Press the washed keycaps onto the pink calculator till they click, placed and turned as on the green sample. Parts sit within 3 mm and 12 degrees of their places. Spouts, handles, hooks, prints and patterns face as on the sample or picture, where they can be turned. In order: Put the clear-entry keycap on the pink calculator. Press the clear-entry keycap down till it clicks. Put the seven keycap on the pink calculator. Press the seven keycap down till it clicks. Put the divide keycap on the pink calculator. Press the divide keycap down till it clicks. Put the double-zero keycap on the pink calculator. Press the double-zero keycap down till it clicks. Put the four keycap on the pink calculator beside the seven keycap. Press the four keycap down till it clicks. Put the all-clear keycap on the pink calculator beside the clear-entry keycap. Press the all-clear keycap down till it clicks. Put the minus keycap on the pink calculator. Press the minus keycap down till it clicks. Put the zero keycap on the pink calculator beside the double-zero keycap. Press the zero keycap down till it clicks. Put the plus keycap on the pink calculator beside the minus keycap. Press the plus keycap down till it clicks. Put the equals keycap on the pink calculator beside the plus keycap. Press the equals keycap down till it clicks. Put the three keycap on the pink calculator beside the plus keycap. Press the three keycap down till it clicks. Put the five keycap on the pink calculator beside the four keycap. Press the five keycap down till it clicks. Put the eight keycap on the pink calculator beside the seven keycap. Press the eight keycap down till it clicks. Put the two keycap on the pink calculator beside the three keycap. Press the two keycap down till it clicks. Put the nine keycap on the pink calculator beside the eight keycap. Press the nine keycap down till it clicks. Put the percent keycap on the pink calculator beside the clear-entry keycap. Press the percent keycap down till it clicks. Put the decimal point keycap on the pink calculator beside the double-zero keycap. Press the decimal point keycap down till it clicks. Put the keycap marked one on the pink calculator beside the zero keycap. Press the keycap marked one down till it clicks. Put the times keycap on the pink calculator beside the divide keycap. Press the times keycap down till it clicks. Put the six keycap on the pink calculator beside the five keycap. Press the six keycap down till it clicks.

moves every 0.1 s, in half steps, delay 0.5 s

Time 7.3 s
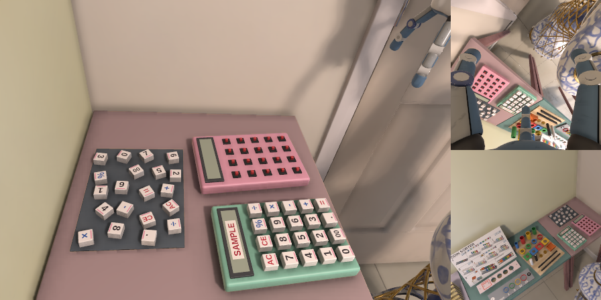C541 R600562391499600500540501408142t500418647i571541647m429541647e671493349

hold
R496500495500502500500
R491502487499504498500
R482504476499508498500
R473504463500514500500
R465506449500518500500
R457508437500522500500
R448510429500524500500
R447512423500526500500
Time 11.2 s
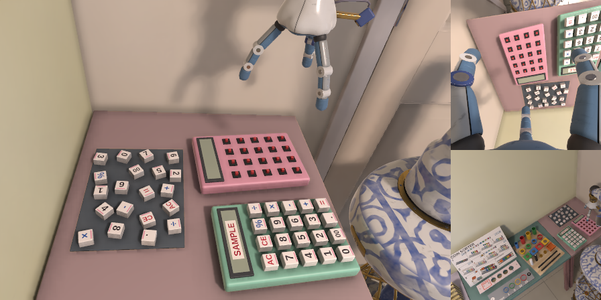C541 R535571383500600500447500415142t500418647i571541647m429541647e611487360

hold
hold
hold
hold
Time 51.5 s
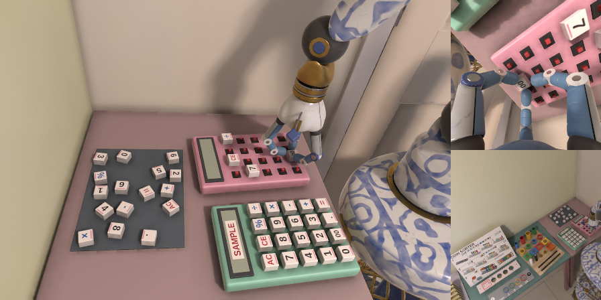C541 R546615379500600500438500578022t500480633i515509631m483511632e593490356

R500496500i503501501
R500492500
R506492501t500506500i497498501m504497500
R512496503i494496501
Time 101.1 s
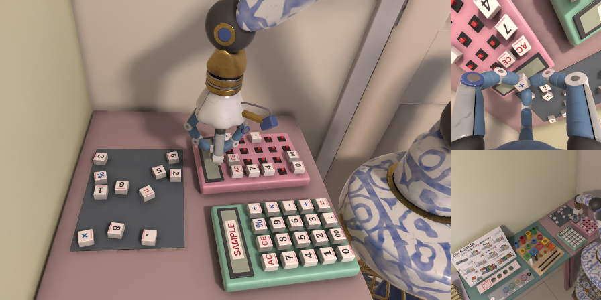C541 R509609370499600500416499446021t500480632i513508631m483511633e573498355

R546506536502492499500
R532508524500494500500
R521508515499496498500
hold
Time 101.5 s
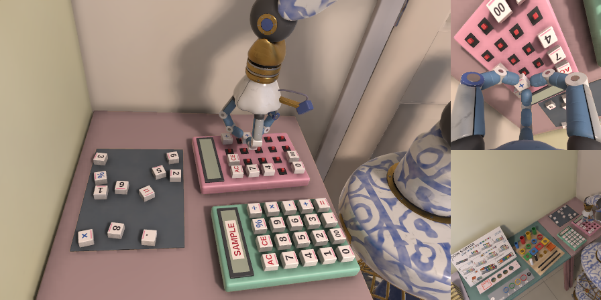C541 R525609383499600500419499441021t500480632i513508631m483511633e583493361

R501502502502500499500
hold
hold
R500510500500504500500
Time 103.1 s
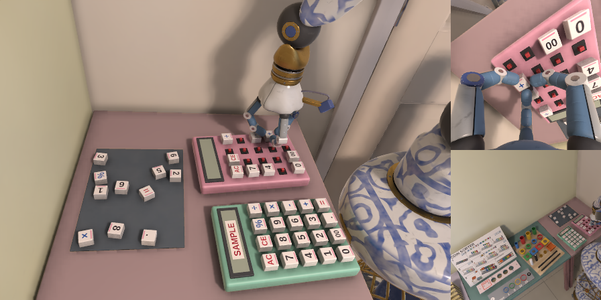C541 R537615392500600500422500438021t500480632i513508631m483511633e585492364

Ri503502500
Ri504502501
Rm499500500
hold
R500498500
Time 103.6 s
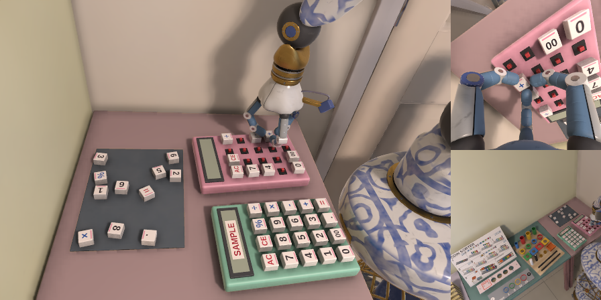C541 R537615392500600500422500438021t500480632i513508631m483511633e585492364

R500492500
R499490506t500506500i496498501m505496500
R498496514m509494500
R496500515m504497500
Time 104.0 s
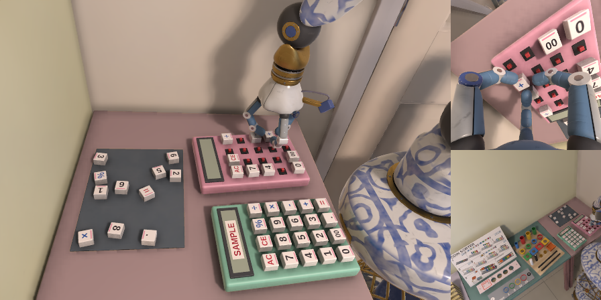C541 R537615392500600500422500438026t500478633i517510632m481512633e585492364

Rt500504500i495497500m505497500
Rt500504500
Rt500504500i495497500m505497500
Rt500504500i495497500m505497500
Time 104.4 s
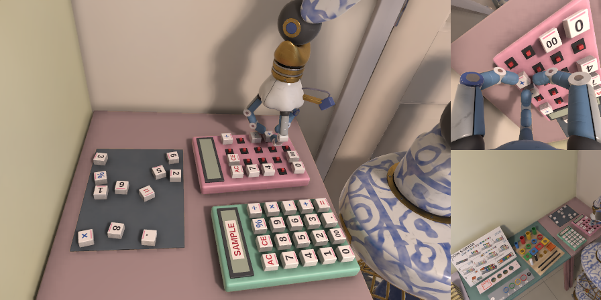C541 R537614393500600500422500438022t500481633i516509633m483510633e586492364

Rt500505500i495497500m505497500
Rt500505500i495497500m505497500
Rt500505500i496497500
R500504500t500501500i498499499m502499499
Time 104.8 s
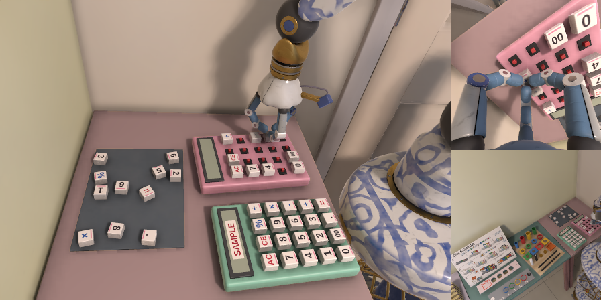C541 R537614395500600500422500438010t500487633i511507633m489507633e585492365

R500508500t500503498i495497496m505497496
R500508500t500503497m506497496
R500510500
R503512500t500506496i492496494m508495494
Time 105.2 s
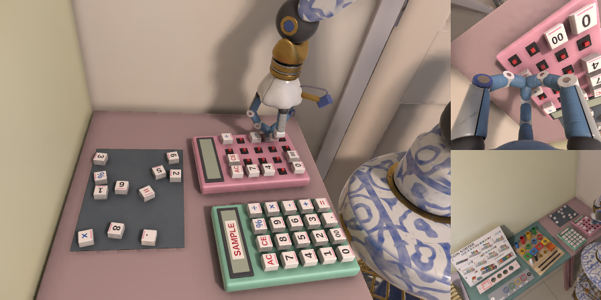C541 R537614395500600500422500438000t500491633i507504634m493504634e585492365

R503514500t500508495i488494492m511494492
hold
Rt500508495
hold
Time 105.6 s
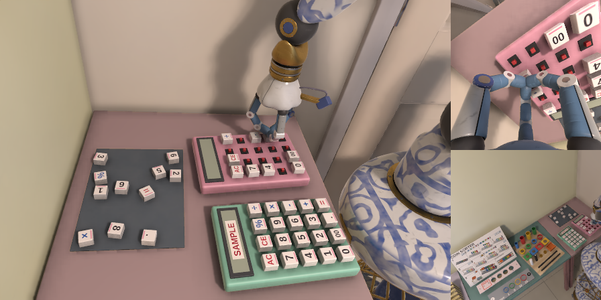C541 R537615394500600500422500438000t500492633i507503633m494503633e584493365

hold
R494494495
R482478488499502498500
R456478473500508500500t500502497i494498495m505497495
R431488456500516500500t500491501i505505498m494504498
R415498448500518500500t500485500i513509499m487508499e452518471
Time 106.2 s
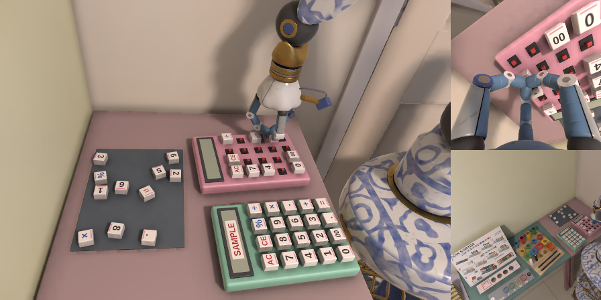C541 R537615395500600500422500438000t500492633i507503633m494504633e584493365

R414500446500518500500t500485502i513509500m486508500
R414500446501520502500t500491500i510506501
R414500446501520502500
R414500446498520501500
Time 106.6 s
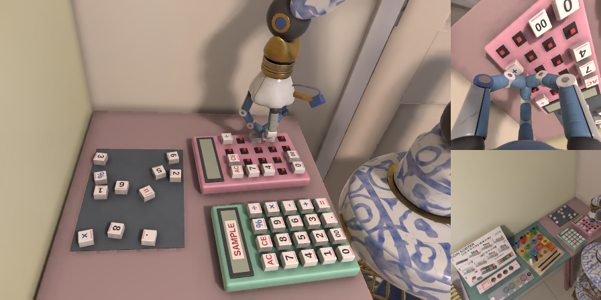C541 R530612390500600500419500441000t500492632i507502633m494503633e584493364

R414500446498520501500
R414500446500518503500
R414500446501518502500
R415502448501518502500
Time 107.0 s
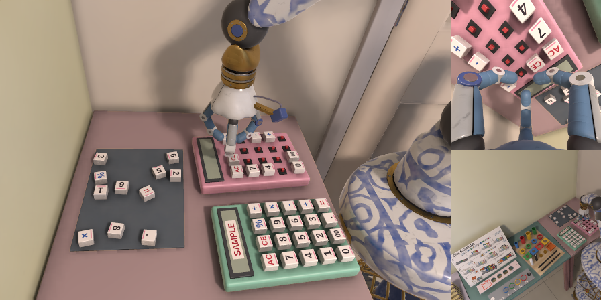C541 R511612378501600501411501454029t500477633i519511632m481511632e573498357

R420508451500520503500
R436518460500520503500
R456528473500518503500
R475530486500514503500
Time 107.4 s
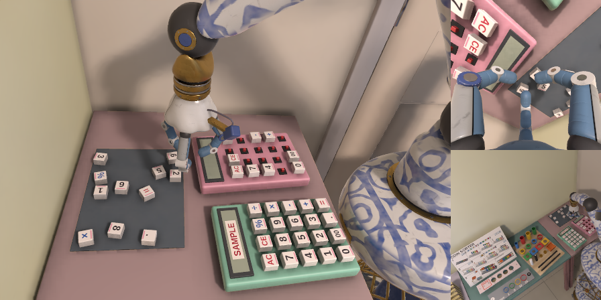C541 R492612365501600500405501467031t500476633i520512633m479512632e561506351

R489526495498508501500
R498514501
R501504502
hold
